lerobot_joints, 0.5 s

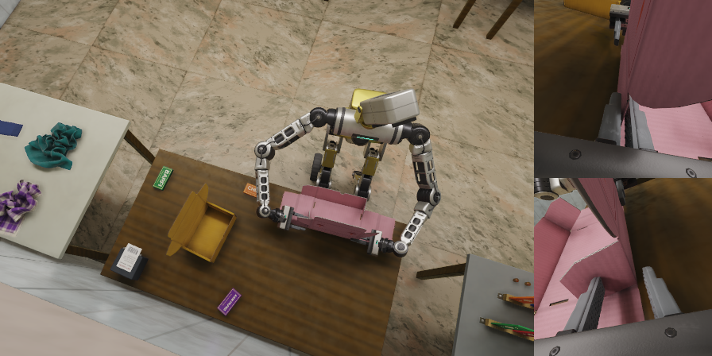R joints 61 51 -70 68 -33 72 -88, 506 -192 816, 0 94 -34, 99 -4 -10, 46. L joints 52 28 -49 64 126 -72 96, 526 46 825, -7 -97 -25, -100 8 0, 6. Torso joints 281. Base. Camera 843 -202 2440, -31 -13 -94, -22 97 -6
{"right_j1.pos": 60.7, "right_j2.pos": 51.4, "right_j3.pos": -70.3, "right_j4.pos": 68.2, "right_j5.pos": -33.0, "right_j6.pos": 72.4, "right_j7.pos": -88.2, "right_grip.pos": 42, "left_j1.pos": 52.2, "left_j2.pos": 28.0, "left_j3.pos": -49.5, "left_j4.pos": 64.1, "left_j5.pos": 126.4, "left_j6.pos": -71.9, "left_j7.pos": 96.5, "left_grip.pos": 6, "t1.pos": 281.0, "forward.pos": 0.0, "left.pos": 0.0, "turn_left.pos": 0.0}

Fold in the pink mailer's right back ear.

{"right_j1.pos": 58.8, "right_j2.pos": 46.3, "right_j3.pos": -68.0, "right_j4.pos": 67.9, "right_j5.pos": -31.4, "right_j6.pos": 67.7, "right_j7.pos": -90.6, "right_grip.pos": 18, "left_j1.pos": 52.0, "left_j2.pos": 27.8, "left_j3.pos": -49.8, "left_j4.pos": 63.6, "left_j5.pos": 125.8, "left_j6.pos": -71.8, "left_j7.pos": 96.1, "left_grip.pos": 3, "t1.pos": 280.7, "forward.pos": 0.0, "left.pos": 0.0, "turn_left.pos": 0.0}
